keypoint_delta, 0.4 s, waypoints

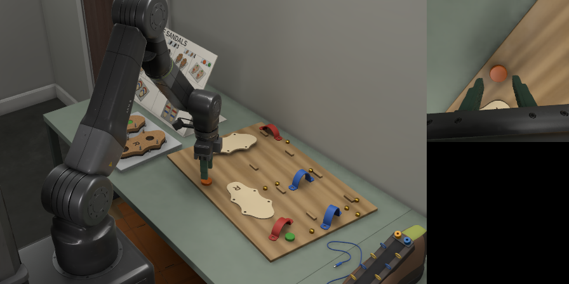R -27 1011 1369, 0 100 0, 23 0 97, 46. Base. Camera 1071, 0 55 83, 100 1 0

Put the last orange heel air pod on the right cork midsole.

R499524500500501501500500501 B500500500
